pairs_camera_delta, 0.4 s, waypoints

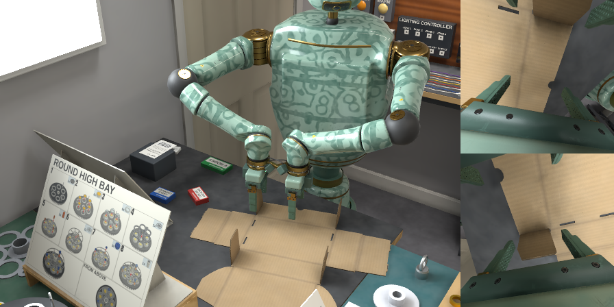R 88 139 1657, 3 86 51, -33 49 -81, 94. L 203 157 1627, 4 87 50, 33 -48 81, 104. Base. Camera 1000, -4 -86 -50

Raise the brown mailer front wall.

R: position x=+1 y=+0 z=+0 rotation rx=+0.0 ry=+0.0 rz=+0.0 | L: position x=+0 y=+10 z=+7 rotation rx=+0.0 ry=+0.1 rz=-0.1 | base forward=+0 left=+0 turn_left=+0.0
